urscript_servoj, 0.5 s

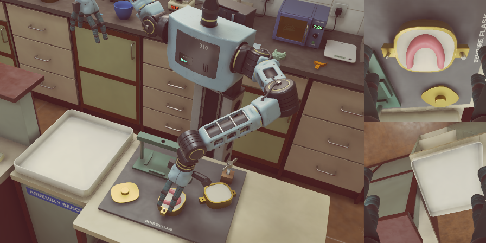R joints 2 133 24 104 -41 98 117, 366 -310 377, 0 0 -100, 0 100 0, 112, tips 19 -66 131, 19 66 131, -19 66 131, -19 -66 131. L joints 109 45 -124 84 -66 65 39, 543 247 85, 3 -17 -99, 99 17 0, 112, tips 19 66 131, 19 -66 131, -19 -66 131, -19 66 131. Torso joints 699. Base. Camera 1216 701 1036, -64 -43 -63, -60 80 7
servoj([0.0347, 2.3270, 0.4110, 1.8199, -0.7194, 1.7136, 2.0379]) # right
rq_move(0) # right
set_thumb([0.019, -0.066, 0.131]) # right
set_index([0.019, 0.066, 0.131]) # right
set_middle([-0.019, 0.066, 0.131]) # right
set_ring([-0.019, -0.066, 0.131]) # right
servoj([1.9046, 0.7931, -2.1691, 1.4647, -1.1474, 1.1397, 0.6744]) # left
rq_move(0) # left
set_thumb([0.019, 0.066, 0.131]) # left
set_index([0.019, -0.066, 0.131]) # left
set_middle([-0.019, -0.066, 0.131]) # left
set_ring([-0.019, 0.066, 0.131]) # left
set_torso([0.699])
set_base([0.000, 0.000, 0.0000])

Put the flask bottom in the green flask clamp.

servoj([1.8007, 0.7480, -2.1794, 1.4327, -1.1782, 1.0406, 0.6882]) # left
